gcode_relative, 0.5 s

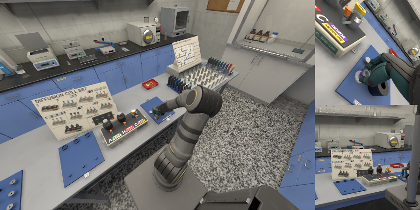R 407 -194 39, 0 0 -100, 100 0 0, 14, tips 13 24 105, 18 51 106, 3 51 105. Base. Camera 2 109 697, 54 -42 -73, -61 -79 0

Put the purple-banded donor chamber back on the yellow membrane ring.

G91 G1 X7.1 Y11.8 Z59.9 A0.0 B-0.1 C14.4 S0.0
M100 (thumb) 0.5 2.3 -1.5
M100 (index) -0.3 -2.5 -1.2
M100 (middle) -0.1 -2.1 -0.6
